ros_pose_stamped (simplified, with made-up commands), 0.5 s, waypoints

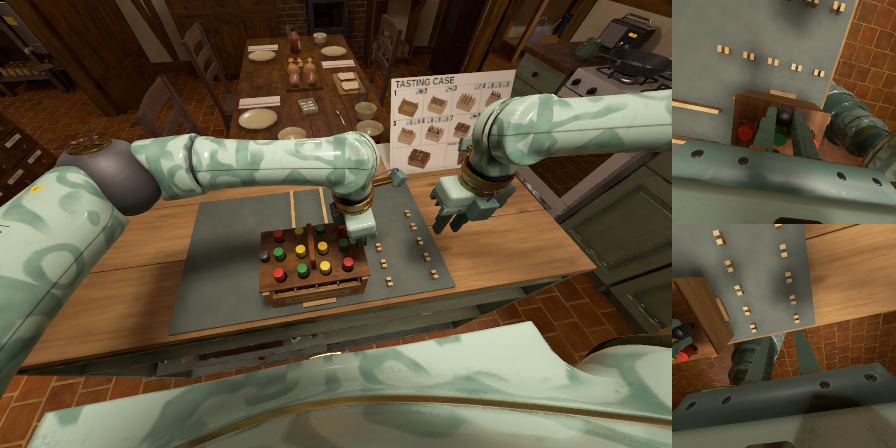R 327 -274 200, -1 1 -100, 0 -100 -1, 27. L 358 -105 159, 0 -17 -99, -100 0 0, 21. Base. Camera 110 -12 572, 57 -9 -82, -16 -99 0
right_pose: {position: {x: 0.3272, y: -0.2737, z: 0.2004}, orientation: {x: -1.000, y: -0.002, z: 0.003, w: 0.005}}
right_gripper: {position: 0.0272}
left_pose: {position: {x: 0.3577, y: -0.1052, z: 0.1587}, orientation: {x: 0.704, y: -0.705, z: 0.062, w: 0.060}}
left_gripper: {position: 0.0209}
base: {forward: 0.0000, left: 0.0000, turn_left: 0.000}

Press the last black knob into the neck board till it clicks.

right_pose: {position: {x: 0.3272, y: -0.2736, z: 0.2003}, orientation: {x: -1.000, y: -0.002, z: 0.003, w: 0.005}}
left_pose: {position: {x: 0.3574, y: -0.1049, z: 0.1499}, orientation: {x: 0.704, y: -0.705, z: 0.062, w: 0.060}}
left_gripper: {position: 0.0000}
base: {forward: 0.0000, left: 0.0001, turn_left: 0.000}
